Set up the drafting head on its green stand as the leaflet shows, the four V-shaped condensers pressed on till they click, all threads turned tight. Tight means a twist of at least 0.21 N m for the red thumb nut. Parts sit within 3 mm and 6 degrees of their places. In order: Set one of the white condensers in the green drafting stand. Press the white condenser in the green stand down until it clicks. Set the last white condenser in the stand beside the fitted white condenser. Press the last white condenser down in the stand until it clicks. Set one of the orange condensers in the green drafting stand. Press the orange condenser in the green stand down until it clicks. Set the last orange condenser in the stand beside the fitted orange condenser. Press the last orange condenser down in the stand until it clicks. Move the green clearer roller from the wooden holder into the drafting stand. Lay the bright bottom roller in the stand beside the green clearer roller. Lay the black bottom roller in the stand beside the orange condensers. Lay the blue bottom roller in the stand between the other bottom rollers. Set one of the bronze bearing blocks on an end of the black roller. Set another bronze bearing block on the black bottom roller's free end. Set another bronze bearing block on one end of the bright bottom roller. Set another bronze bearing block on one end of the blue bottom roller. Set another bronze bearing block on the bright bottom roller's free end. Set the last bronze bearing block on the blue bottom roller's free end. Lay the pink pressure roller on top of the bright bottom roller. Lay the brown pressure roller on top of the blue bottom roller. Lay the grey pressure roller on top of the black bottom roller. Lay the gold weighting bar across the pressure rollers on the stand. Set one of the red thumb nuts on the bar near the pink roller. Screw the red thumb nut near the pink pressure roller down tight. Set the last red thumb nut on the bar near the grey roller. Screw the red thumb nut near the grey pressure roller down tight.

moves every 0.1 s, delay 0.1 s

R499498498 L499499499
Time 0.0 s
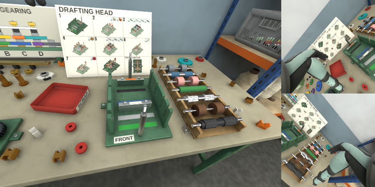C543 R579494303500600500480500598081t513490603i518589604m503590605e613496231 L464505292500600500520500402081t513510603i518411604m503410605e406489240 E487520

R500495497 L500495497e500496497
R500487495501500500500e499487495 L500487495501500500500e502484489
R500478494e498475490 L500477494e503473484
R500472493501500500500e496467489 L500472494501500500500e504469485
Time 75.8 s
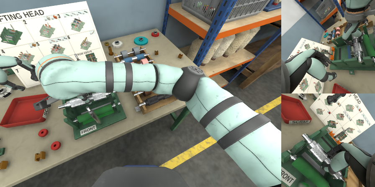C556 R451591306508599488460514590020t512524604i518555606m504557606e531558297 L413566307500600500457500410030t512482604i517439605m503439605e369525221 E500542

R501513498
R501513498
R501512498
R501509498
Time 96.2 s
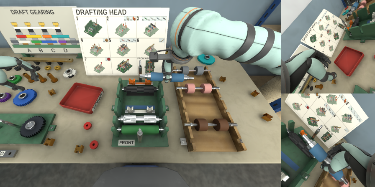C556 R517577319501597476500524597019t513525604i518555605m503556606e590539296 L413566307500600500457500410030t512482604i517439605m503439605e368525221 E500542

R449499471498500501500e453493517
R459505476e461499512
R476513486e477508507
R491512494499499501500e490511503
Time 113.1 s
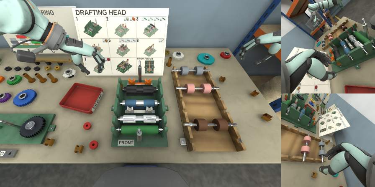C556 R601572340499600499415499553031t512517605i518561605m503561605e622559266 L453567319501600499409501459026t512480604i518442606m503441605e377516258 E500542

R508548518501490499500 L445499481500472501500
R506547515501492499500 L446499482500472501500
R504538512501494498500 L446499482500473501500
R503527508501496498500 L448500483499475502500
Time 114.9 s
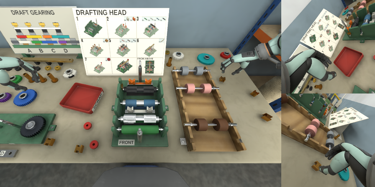C556 R605598350500600500408500538031t512517605i518561605m503561605e613568275 L413567307500600500457500410026t512480604i518442606m503441605e368525221 E500542

R501523498500499500500
R501526498
R500523499
R500513499
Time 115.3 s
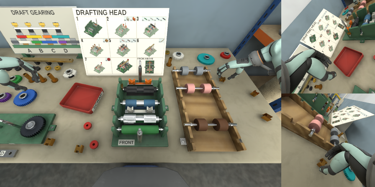C556 R606609350500600500407500537031t512517605i518561605m503561605e611573274 L413567307500600500457500410026t512480604i518442606m503441605e368525221 E500542

hold
L500498498
hold
Rt500503500i500497500m500497500
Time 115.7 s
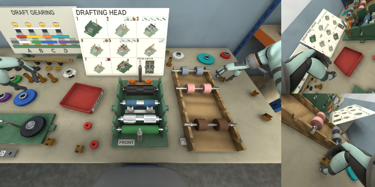C556 R606610350500600500407500537031t512517605i518561605m503561605e611574274 L413567307500600500457500410026t512480604i518442606m503441605e368525221 E500542

Rt500506500i500495500m500495500
Ri500495500m500495500
Rt500505500i500495500m500495500
Rt500505500i500495500m500495500
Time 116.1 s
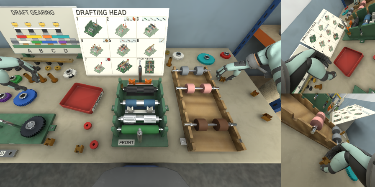C556 R606610350500600500407500537021t513523605i518556605m503556605e611574274 L413567307500600500457500410026t512480604i518442606m503441605e368525221 E500542

Ri500494500m500495500
Rt500502500i500498500m500499500
Rt501506498i500497499m500499499
Rt501511497i500495498m500498499
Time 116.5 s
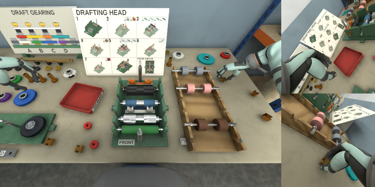C556 R606609350500600500407500537018t513523605i518554606m503554606e611574274 L413567307500600500457500410026t512480604i518442606m503441605e368525221 E500542

Rt501513496i500493497m500497498
R500496499t501511497
R500485499t501512497i499492498m500495499
R499471498m500495499
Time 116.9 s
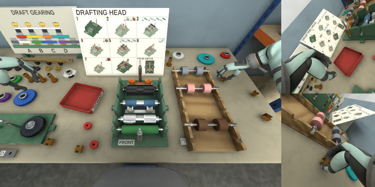C556 R606607350500600500407500537017t513525605i518554605m503554605e612572274 L413567307500600500457500410026t512480604i518442606m503441605e368525221 E500542

R499455498
R497445498
R486446494500498501500
R472454491500496500500
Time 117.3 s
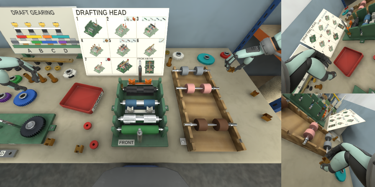C556 R603586349500600500407500536017t513524605i517553606m503554606e615563275 L413567307500600500457500410026t512480604i518442606m503441605e368525221 E500542

R458470488500494500500
R448485485500493501500
R444494484500493501500e495512502
R443498483500493501500
